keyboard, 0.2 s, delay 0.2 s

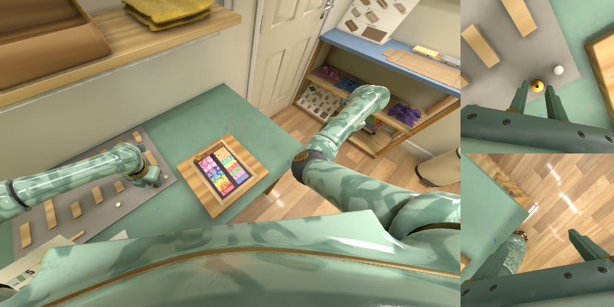R 412 519 375, 0 100 0, 99 0 11, 110. L -309 597 218, -1 100 0, 100 1 -8, 30. Base. Camera 636, 0 86 52, 100 0 0

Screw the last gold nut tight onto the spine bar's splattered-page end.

L> f6
